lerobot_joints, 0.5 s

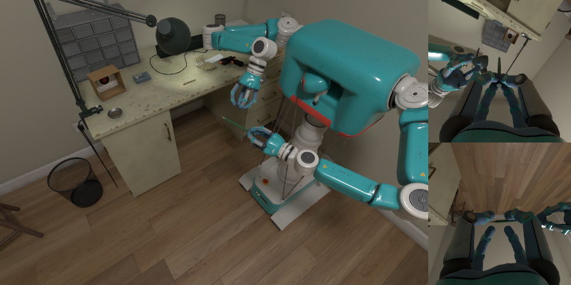R joints 79 50 -53 134 68 -99 43, 412 -126 958, 49 11 -87, 52 76 39, 28, tips 0 -21 123, 21 0 123, 0 21 123, -20 0 123. L joints 55 49 -66 112 -13 4 58, 452 -8 925, 25 -97 -5, 33 14 -93, 1, tips 0 7 122, 8 0 123, 0 -8 122, -7 0 122. Torso joints 356. Camera 881 372 1540, -37 -52 -77, -82 57 1
{"right_j1.pos": 78.9, "right_j2.pos": 49.7, "right_j3.pos": -53.4, "right_j4.pos": 133.7, "right_j5.pos": 67.5, "right_j6.pos": -99.4, "right_j7.pos": 42.6, "right_grip.pos": 22, "right_thumb_x.pos": 0.0, "right_thumb_y.pos": -20.8, "right_thumb_z.pos": 123.2, "right_index_x.pos": 20.5, "right_index_y.pos": 0.0, "right_index_z.pos": 123.3, "right_middle_x.pos": 0.0, "right_middle_y.pos": 20.7, "right_middle_z.pos": 123.2, "right_ring_x.pos": -20.5, "right_ring_y.pos": 0.0, "right_ring_z.pos": 122.8, "left_j1.pos": 55.4, "left_j2.pos": 49.4, "left_j3.pos": -65.8, "left_j4.pos": 112.2, "left_j5.pos": -12.5, "left_j6.pos": 4.1, "left_j7.pos": 58.0, "left_grip.pos": 1, "left_thumb_x.pos": 0.0, "left_thumb_y.pos": 7.1, "left_thumb_z.pos": 122.3, "left_index_x.pos": 8.3, "left_index_y.pos": 0.0, "left_index_z.pos": 122.6, "left_middle_x.pos": 0.0, "left_middle_y.pos": -7.8, "left_middle_z.pos": 121.9, "left_ring_x.pos": -7.3, "left_ring_y.pos": 0.0, "left_ring_z.pos": 122.3, "t1.pos": 355.5}

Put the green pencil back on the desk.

{"right_j1.pos": 79.0, "right_j2.pos": 49.6, "right_j3.pos": -53.4, "right_j4.pos": 133.6, "right_j5.pos": 67.6, "right_j6.pos": -99.5, "right_j7.pos": 42.6, "right_grip.pos": 22, "right_thumb_x.pos": 0.0, "right_thumb_y.pos": -20.7, "right_thumb_z.pos": 122.7, "right_index_x.pos": 20.2, "right_index_y.pos": 0.0, "right_index_z.pos": 123.8, "right_middle_x.pos": 0.0, "right_middle_y.pos": 20.4, "right_middle_z.pos": 123.7, "right_ring_x.pos": -21.1, "right_ring_y.pos": 0.0, "right_ring_z.pos": 123.5, "left_j1.pos": 58.2, "left_j2.pos": 49.8, "left_j3.pos": -67.8, "left_j4.pos": 114.3, "left_j5.pos": -16.1, "left_j6.pos": 8.9, "left_j7.pos": 54.1, "left_grip.pos": 0, "left_thumb_x.pos": 1.0, "left_thumb_y.pos": -7.9, "left_thumb_z.pos": 112.3, "left_index_x.pos": -13.7, "left_index_y.pos": 4.0, "left_index_z.pos": 107.6, "left_middle_x.pos": 3.0, "left_middle_y.pos": 11.3, "left_middle_z.pos": 108.9, "left_ring_x.pos": 12.8, "left_ring_y.pos": 4.0, "left_ring_z.pos": 109.2, "t1.pos": 355.5}
